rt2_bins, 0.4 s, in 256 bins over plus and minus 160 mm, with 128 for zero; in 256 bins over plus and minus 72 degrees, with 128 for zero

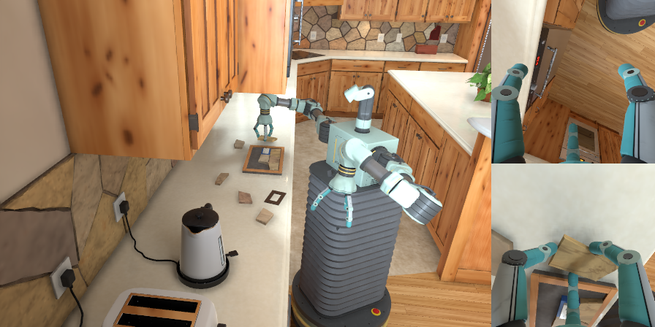R 184 -679 45, 0 -1 -100, -69 72 -1, 58, tips 0 -36 146, 32 18 146, -33 19 146. L 363 318 148, 17 5 -98, -89 -42 -18, 142, tips 0 82 147, 71 -41 147, -71 -41 147. Base. Camera 1100 1232 891, -34 -83 -44, -92 38 1

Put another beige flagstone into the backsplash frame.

0 164 179 149 106 127 168 178 128 128 128 128 128 128 128 128 128 128 128 128 128 128 128 0 128 128 128 128 128 128 128 128 128 128 128 128
